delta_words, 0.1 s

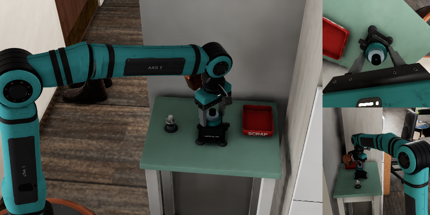R 111 982 1051, -1 100 0, -81 -1 -59, 68. Camera 1065, -4 66 75, 100 6 0

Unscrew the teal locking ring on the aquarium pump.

R right 0 cw 32
